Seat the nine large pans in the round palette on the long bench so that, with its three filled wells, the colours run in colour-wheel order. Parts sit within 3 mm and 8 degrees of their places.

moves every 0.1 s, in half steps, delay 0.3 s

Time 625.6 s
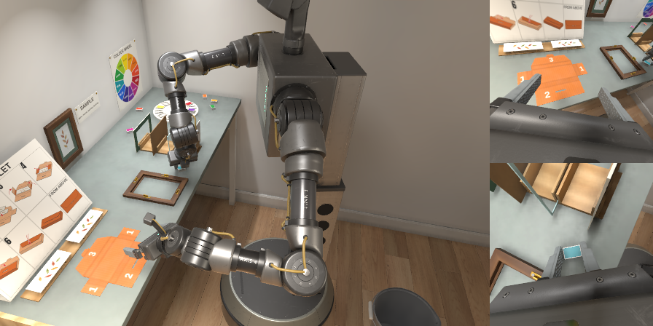C537 R442734550480585549592500538034e443627550 L436705425434554552563502577110e541672375

hold
R501482498500498500504
R503460495500496500500
R507434488500492500500
R510414482500486500500
R508398489500482500500e504406497
R504392502502480501500e507396504
R494396527502480501500e512382516
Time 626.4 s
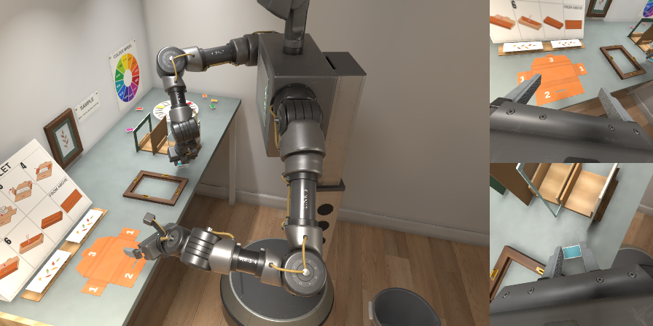C537 R443727549478585548591500541033e442621550 L435705426434554552563502577110e541672375

R486404550501482498500e510386540
R478420573501482498500e500408571
R472438588500480500500e495432593
R468456599500480500500e493452608
R466468604500480500500e494464620
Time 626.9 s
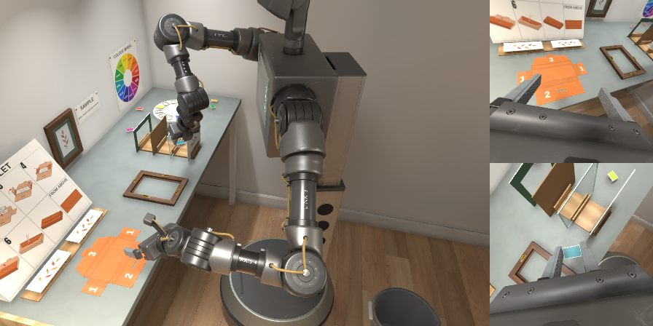C537 R442701552470585544582500557033e444594553 L436705425434554552563502577110e541672375

R465478606500480500500e498478629
R464486608500480500500e502496650
R465494606500482500500
R462498607502482501500
R462502607502480501500
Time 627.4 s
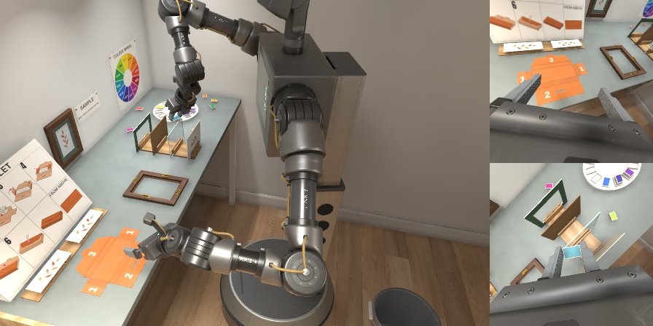C537 R435689577463585537571500571033e443581582 L436705425434554552563502577110e541672375

R463506605499480502500e559538679
R465510606499480502500e581564693
R466516604499480502500e599590682
R466524604500478500500e609604658
R465530602500478500500e614600629
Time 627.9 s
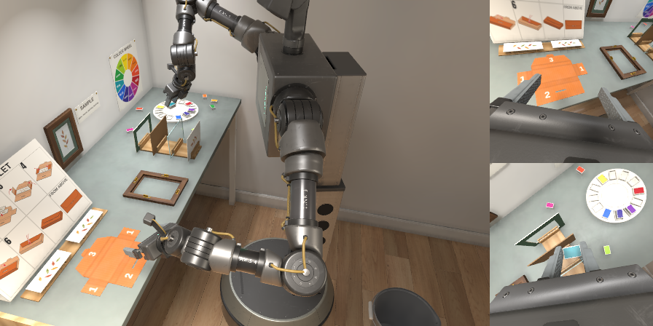C537 R425689605457585531558500582033e452586625 L435705425434554552563502577110e541672375

R467538598501480503500e607578595
R468550592501480503500e592570569
R469564581499478502500e572562548
R472578571499478502500
R479588555499480502500
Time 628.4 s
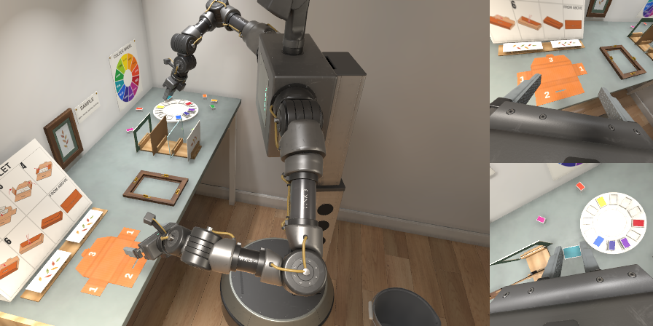C537 R417696632453585522543500591033e479609662 L436705426434554552563502577110e541672375

R486590533499482502500
R492578514499484502500
R496564503500488500500
R497542496
R498522495
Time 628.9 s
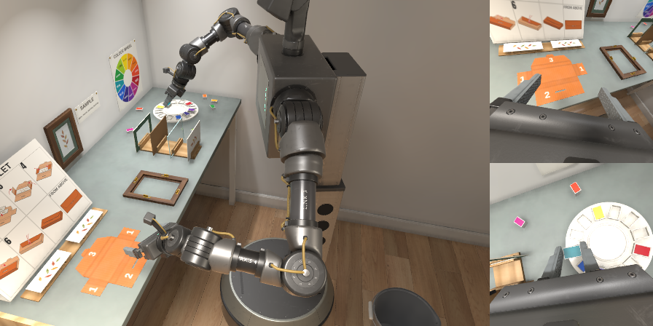C537 R411716649449585514527500596033e490621669 L436705426434554552563502577110e541672375

R498508495
hold
R501500498
hold
hold
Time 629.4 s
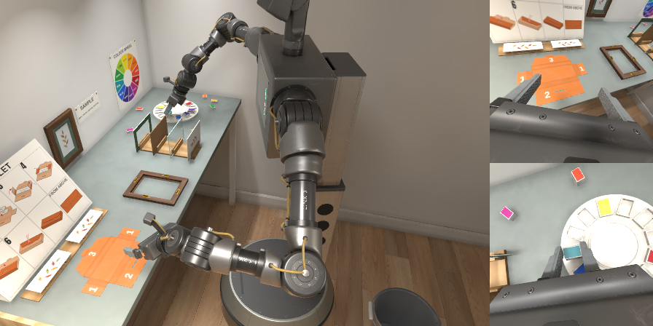C537 R411726650448585512522500598033e488626667 L435705426434554552563502577110e541672375

R500500500
R500502500
R502506501
R503512504
R503518504e503518499
R502518501
R502516501
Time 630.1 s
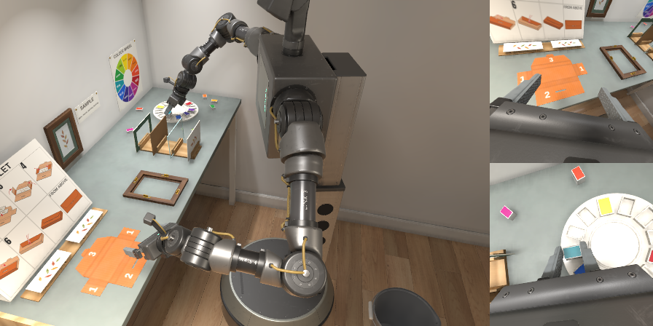C537 R411727650448585512522500598033e488626667 L436705426434554552563502577110e541672375

R498512499499500502500
hold
R500504500500500500511
R500502500
hold
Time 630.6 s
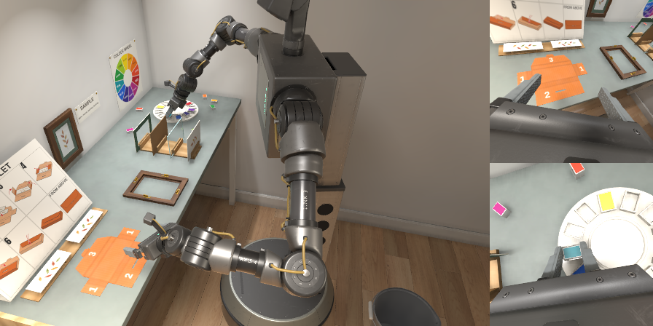C537 R411731650448585511522500598033e487629667 L436705426434554552563502577110e541672375

hold
hold
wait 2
R498482499500498500500
R495462497499494502500
R477448483500484504500
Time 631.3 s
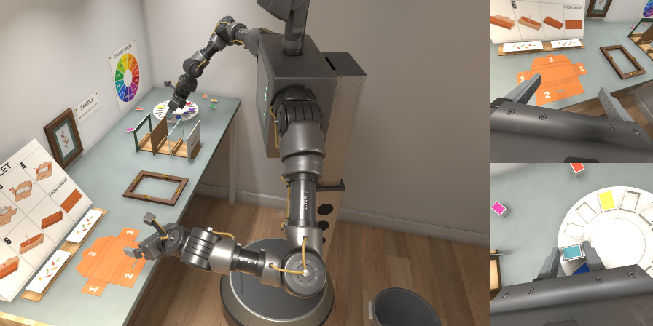C537 R411731650448585511522500598044e487629667 L436705426434554552563502577110e541672375

R459448466502474505496
R438460450502466505500
R424474440501462507500
R418488437499462506500
R418494434498462508500
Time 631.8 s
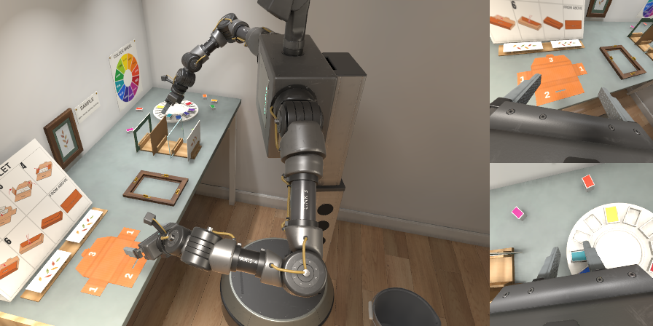C537 R407722647445583506511500599042e489626668 L436705426434554552563502577110e541672375

R418500434498462508500e436508454
R421504436498462508500e435510448
R422510439498462508500
R431520444499466506500
R450528459498474504500
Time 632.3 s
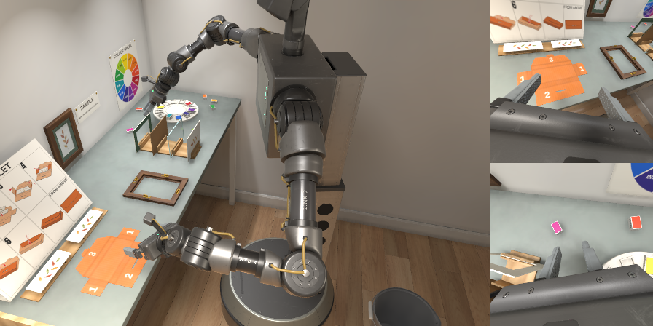C537 R386719631442580486477501597040e475627659 L436705426434554552563502577110e541672375

R469532474498482504500
R485528490
R495520497
hold
R502502501
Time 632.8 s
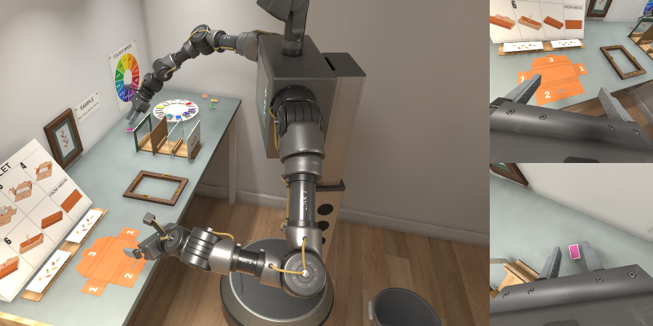C537 R370725618445577469451500587040e460636644 L435705425434554552563502577110e541672375

hold
R500500500500498500500
hold
R500500500500500500500
R500506500
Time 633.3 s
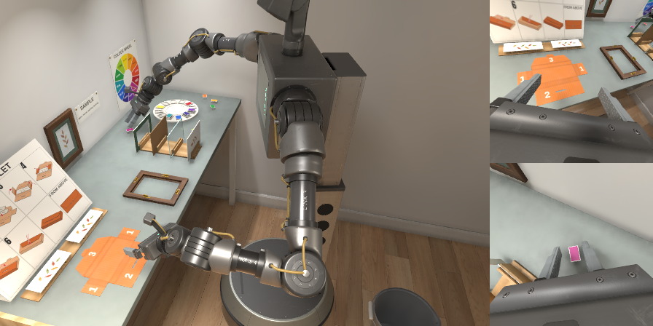C537 R370727618444577468451500587040e460636644 L436705426434554552563502577110e541672375

R499518502500502500500
R499528502
R499532502
R500526500502500501494
R502518501
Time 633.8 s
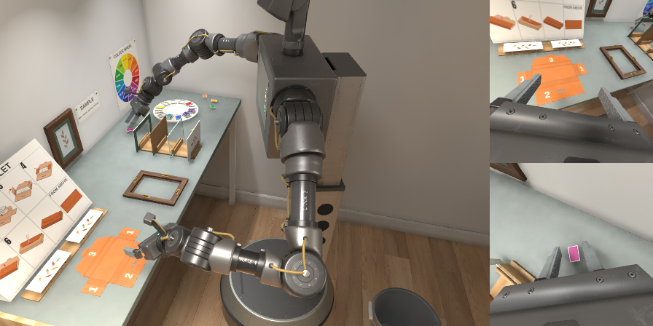C537 R369728618444577468451500587040e460638643 L436705426434554552563502577110e541672375

R500508500
hold
hold
R502500501500500500484
hold
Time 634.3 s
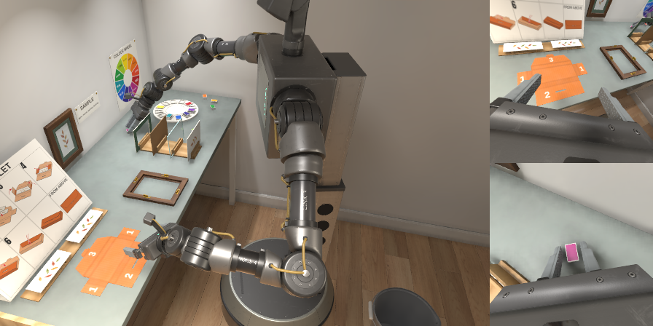C537 R369734618444577469451499587034e459642641 L436705426434554552563502577110e541672375

hold
hold
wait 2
R500480500500500500504
R503458504500502500500
R517436514498504499500
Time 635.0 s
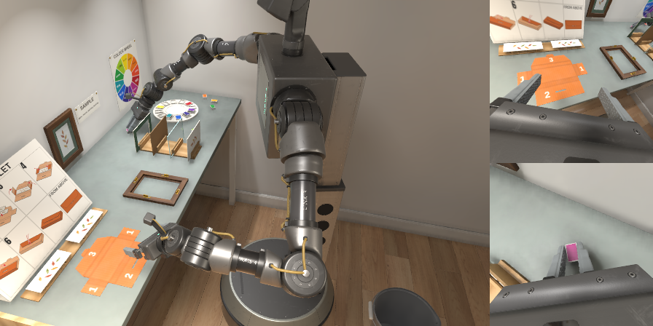C537 R369734619444577469451499587021e459642641 L436705426434554552563502577110e541672375

R534428530498504499500
R555434549500506500500
R571450562500506500500
R581466572498506499500
R584478576498506499500e582474563
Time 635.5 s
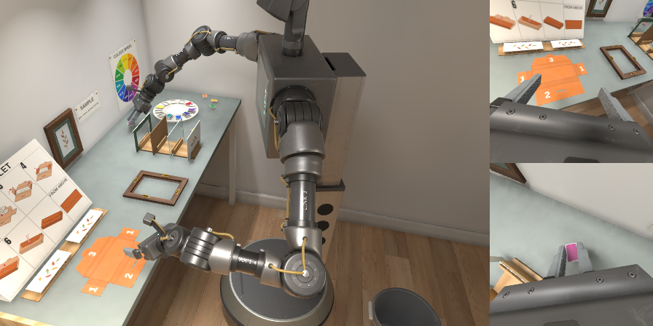C537 R373723621443577470453500588021e464633649 L435705425434554552563502577110e541672375

R586486577500506500500
R585490574500506500500
R587496575500506500500
R586500577498506499500
R586504577498506499500
